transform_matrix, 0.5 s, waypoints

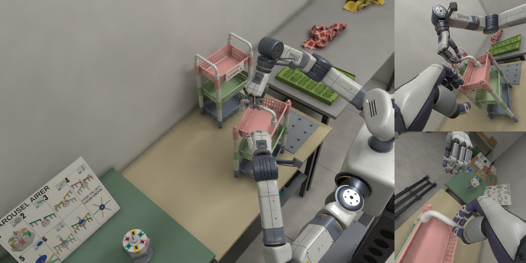R 496 56 460, 0 -1 -100, 0 100 -1, 7, tips 16 34 124, 24 56 126, 6 57 125, -10 43 56, -22 42 51. L 383 224 449, 23 -35 -91, -51 75 -42, 42, tips 15 -18 124, 21 -75 125, 4 -75 125, -13 -76 121, -28 -78 109. Base. Camera 38 945 1508, 43 -48 -77, -81 -58 -9
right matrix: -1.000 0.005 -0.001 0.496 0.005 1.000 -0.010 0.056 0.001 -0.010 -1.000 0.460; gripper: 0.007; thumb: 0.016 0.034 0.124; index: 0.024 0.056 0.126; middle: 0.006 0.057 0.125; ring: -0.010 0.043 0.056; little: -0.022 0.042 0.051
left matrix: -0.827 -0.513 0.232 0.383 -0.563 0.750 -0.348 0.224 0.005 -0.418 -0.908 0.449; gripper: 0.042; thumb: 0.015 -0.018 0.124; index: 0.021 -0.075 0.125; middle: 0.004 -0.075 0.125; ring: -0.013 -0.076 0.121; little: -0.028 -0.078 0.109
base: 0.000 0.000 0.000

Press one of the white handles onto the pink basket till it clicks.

right matrix: -0.998 -0.065 -0.002 0.490 -0.065 0.998 -0.001 0.091 0.002 -0.001 -1.000 0.460; gripper: 0.000; thumb: 0.018 0.048 0.119; index: 0.022 0.048 0.123; middle: 0.006 0.051 0.122; little: -0.021 0.041 0.052
left matrix: -0.827 -0.512 0.233 0.383 -0.563 0.749 -0.349 0.224 0.004 -0.420 -0.908 0.450; index: 0.021 -0.076 0.126; ring: -0.013 -0.076 0.122; little: -0.027 -0.077 0.109
base: 0.000 -0.001 0.000
